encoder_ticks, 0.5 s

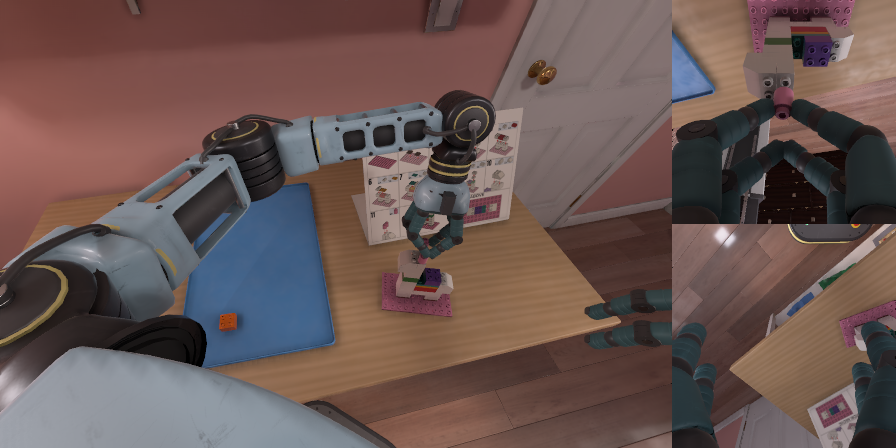R joints 99 70 -79 129 105 -103 -29, 358 -240 320, 0 0 -100, 0 100 0, 112, tips 19 -66 131, 19 66 131, -19 66 131, -19 -66 131. L joints 77 18 -75 79 -85 101 -6, 450 27 216, -32 -12 -94, 38 -93 0, 9, tips 19 11 129, 19 -13 130, -19 -5 129, -19 5 129. Torso joints 731. Base. Camera 120 35 644, 54 30 -79, 48 -88 0
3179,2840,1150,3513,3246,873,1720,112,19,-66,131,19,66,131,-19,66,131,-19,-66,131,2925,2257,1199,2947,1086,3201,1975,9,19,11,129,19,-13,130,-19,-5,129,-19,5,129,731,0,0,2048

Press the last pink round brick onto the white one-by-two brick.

3179,2840,1150,3513,3246,873,1720,112,19,-66,131,19,66,131,-19,66,131,-19,-66,131,2914,2246,1183,2931,1076,3195,1969,0,19,-10,118,19,24,104,-19,26,106,-19,-26,106,731,0,0,2048
